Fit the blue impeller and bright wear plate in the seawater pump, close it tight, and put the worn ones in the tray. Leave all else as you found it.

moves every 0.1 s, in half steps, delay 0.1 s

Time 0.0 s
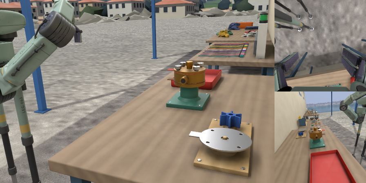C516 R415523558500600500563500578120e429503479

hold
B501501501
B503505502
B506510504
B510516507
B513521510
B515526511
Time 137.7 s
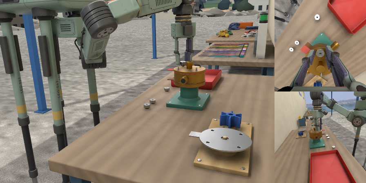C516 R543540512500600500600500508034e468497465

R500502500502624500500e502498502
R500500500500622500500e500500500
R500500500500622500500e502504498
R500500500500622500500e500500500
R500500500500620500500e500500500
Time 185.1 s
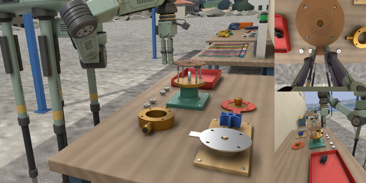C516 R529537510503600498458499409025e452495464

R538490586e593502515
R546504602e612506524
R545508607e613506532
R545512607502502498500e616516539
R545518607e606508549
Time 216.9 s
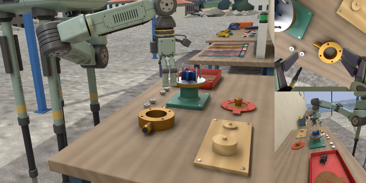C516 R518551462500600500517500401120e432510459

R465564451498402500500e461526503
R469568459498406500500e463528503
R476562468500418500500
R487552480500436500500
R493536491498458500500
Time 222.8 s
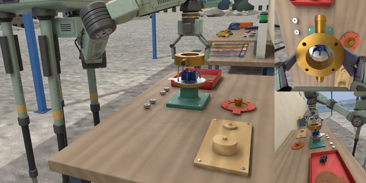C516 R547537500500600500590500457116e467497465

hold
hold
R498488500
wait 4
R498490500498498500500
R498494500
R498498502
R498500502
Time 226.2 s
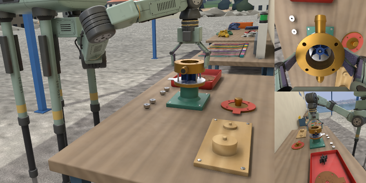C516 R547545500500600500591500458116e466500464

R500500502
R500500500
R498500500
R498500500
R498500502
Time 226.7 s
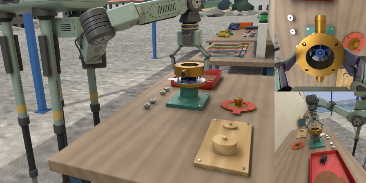C516 R547548500500600500591500458116e466502463

R498502502
R498502500
R500500500
R500500500
R500500502
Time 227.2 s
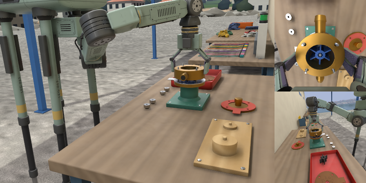C516 R547551500500600500591500458116e466503462

R498500500
R498500500
R498500500
R500500502
R500500502
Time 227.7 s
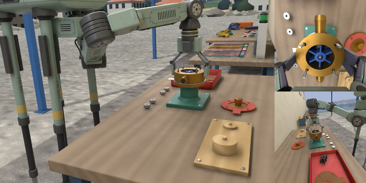C516 R547553500500600500591500458116e466504462

R500502502
R500490500
hold
hold
hold
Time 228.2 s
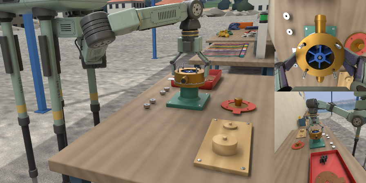C516 R547554500500600500591500458116e466504462

hold
hold
R498500500500500500510
hold
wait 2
R500498502
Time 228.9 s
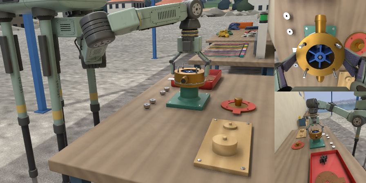C516 R547553500500600500591500458120e466504462

R500488502
R500476500
R500470500
R500470500
R500482500
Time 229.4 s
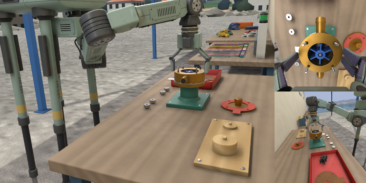C516 R547549500500600500591500458120e466503463

hold
hold
hold
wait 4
R510474489500500500460
R520448477500500500460
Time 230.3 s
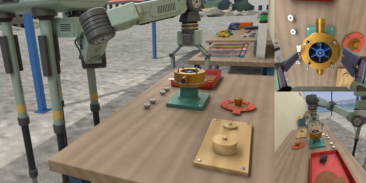C516 R547547500500600500591500458120e466502463

R537440455500500500460
R554450435500500500460
R568470421500500500460
R570492417498500500460
R568516417498500500460
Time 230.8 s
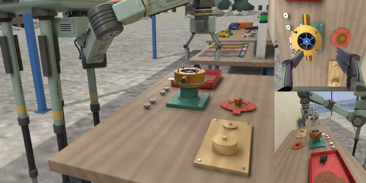C516 R558535487500600501591500458093e474499467

R566536419498500500462
R561558426
R553576437
R542590449
R532598462
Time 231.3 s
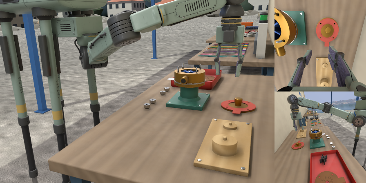C516 R575545467499600501591501458047e488507469

R522596475
R512582486
R505566495
R502546498
R500524500
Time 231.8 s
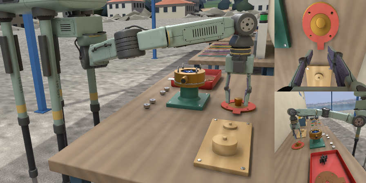C516 R580568461500600500591500458046e491518467

hold
R500500500
hold
R500502500
R500512500
R500524500
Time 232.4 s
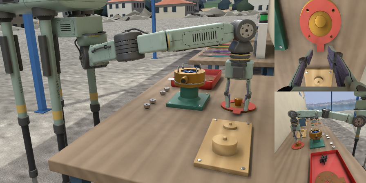C516 R580571461500600500591500458046e490519467

R500526500
R500522500
R502512500
hold
hold
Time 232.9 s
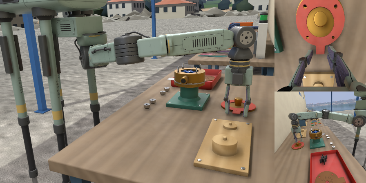C516 R580576461500600500591500458046e490522466

hold
R498498500500500500466
hold
R500500500
hold
hold
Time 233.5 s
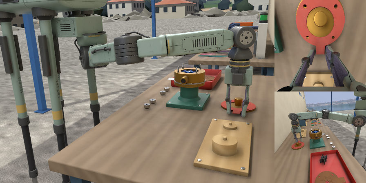C516 R580576461500600500591500458031e490522466

hold
hold
hold
hold
hold
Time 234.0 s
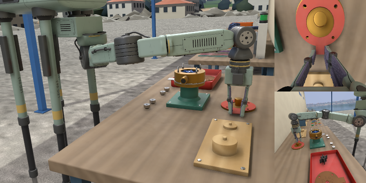C516 R580576461500600500591500458025e490522466

R500490500
R500472500
R500456502
R500450502500504500500
R495442503500520500500
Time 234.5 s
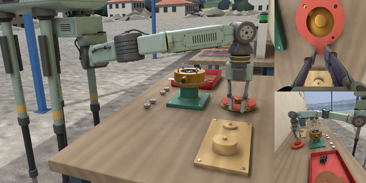C516 R580571461500600500591500458025e490519467

R489424508500542500500
R475408523502562500500
R460402539502574500500
R444408553500580500500
R433420561500580500500
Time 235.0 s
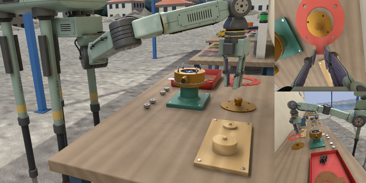C516 R575550466500600500565500424025e486508468

R423430570502584502500
R419444575504582503500e433452501
R416456579502582502500e434468497
R412464582502582502500e439488489
R411476584502570500500e441490492
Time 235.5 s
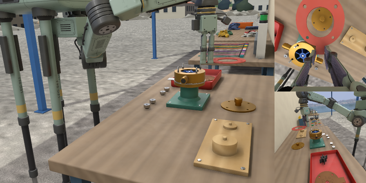C516 R553532487500600499488499401025e466493467

R409488586502550500500e447504486
R414504579502526502500e458514486
R426522568504510503500e463514489
R446536551e471512492
R470540528e485516490
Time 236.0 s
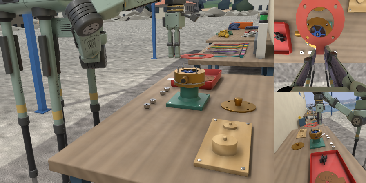C516 R531533507500600499458499409025e454495464

R488534512
R497518504500500500500
hold
hold
hold
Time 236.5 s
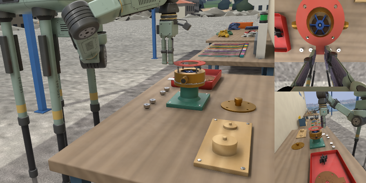C516 R528538509500600500458500409025e453496463

hold
R500502500
R500504500
R500508500
R500510500
R500512500
R500512500
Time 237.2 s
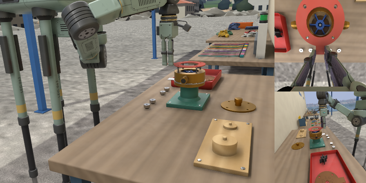C516 R528540509500600500458500409025e453497463

R498510500
R500510500
R500510500
R500512500
R500512500
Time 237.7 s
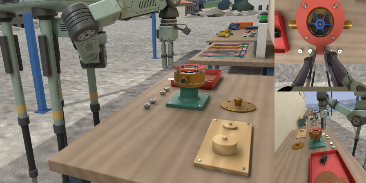C516 R528543509500600500458500409025e453498462

R500510500
R500510500
R500508500
hold
hold
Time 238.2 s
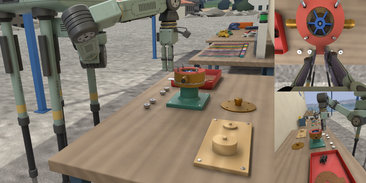C516 R528545509500600500458500409025e453499462

R500502500500500500517
hold
R500500500
hold
hold
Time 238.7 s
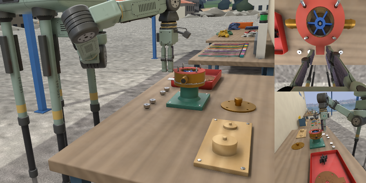C516 R528546509500600500458500409042e453499462

hold
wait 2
R500496500
R500480500
R507458497
R526440488
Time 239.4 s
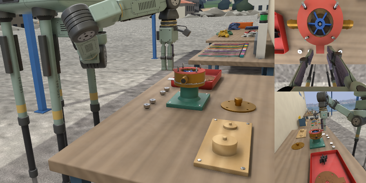C516 R528543509500600500458500409042e453499462

R550434477
R578450465
R595472455
R606496448
R608514449
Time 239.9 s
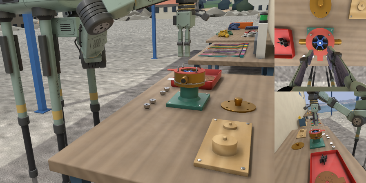C516 R547530501499600500458500409042e465494467

R606530450
R602542452
R600556452
R593568455
R585580460
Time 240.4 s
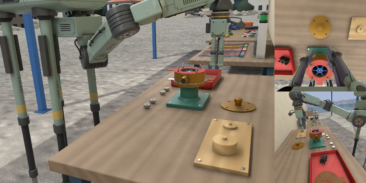C516 R576542487499600501458500409042e490502473

R574588466
R556592474
R537586483
R520572491
R508554497
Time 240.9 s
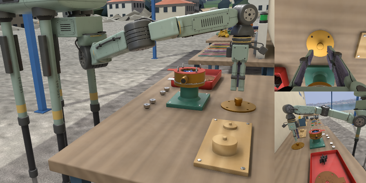C516 R589562481499600500458500409042e499512475

R502530498
hold
hold
hold
R500516500
R500532500
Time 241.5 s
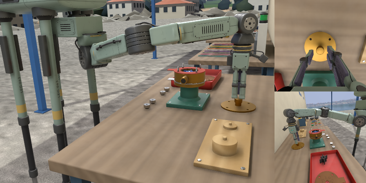C516 R589567481500600500458500409042e500515474

R500536500
R500526500
R500514502
R500506500
hold
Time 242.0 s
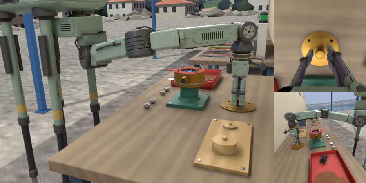C516 R589574481500600500458500409042e499518473

R500500500
R500500500500500500472
hold
hold
hold
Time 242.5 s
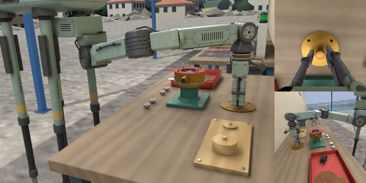C516 R589574481500600500458500409033e499518473

hold
hold
hold
hold
R500496500
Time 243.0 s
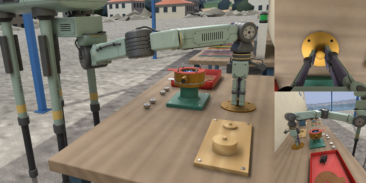C516 R589574481500600500458500409027e499518473

R500476500
R498448502
R493412505
R485386508
R474380512
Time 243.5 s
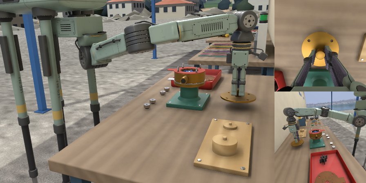C516 R588562481500600500458500409026e499514474

R463384519
R448392527
R435402531
R422412535e441460488
R411428542e434466482
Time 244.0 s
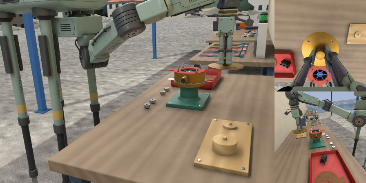C516 R575534487500600499458500409026e491499475

R402450547
R400472548
R409502544
R426528534
R457540520
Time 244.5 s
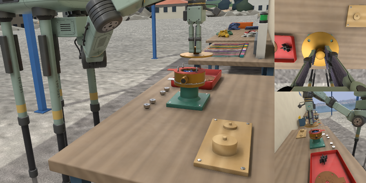C516 R551527499501600499458499409026e472492469

R480538509
R495524503
hold
hold
hold
hold
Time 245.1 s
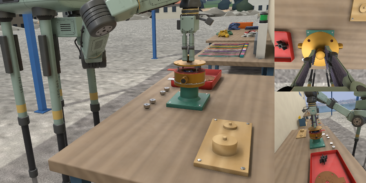C516 R547534501500600500458500409026e467495466

R498498500
R498500500
R500504500
R500506500
R500506500
R498506500
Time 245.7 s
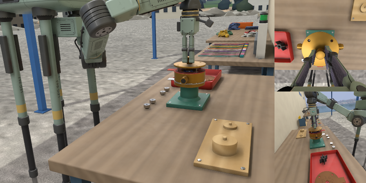C516 R547536501500600500458500409026e467496466

R498506500
R500506500
R500504500
R500504502
R498506502
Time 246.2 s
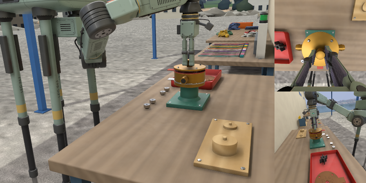C516 R547539501500600500458500409026e466497465

R498506500
R500506500
R500504500
R500496500
hold
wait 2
